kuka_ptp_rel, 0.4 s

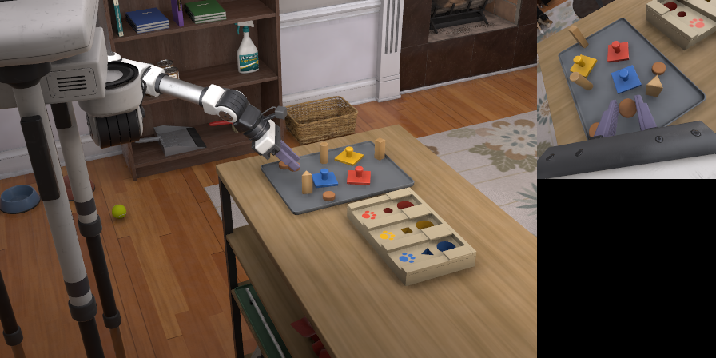R joints -102 88 105 136 126 44 -36, 657 157 65, 66 -12 -74, -18 -98 0, 30. Torso joints 634. Base. Camera 374 -1357 966, 12 84 -53, 99 -16 -4

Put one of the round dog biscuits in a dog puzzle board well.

PTP_REL {A1 7.16, A2 3.96, A3 -4.75, A4 -1.91, A5 -9.26, A6 -0.83, A7 4.25}
GRIP(28.0)
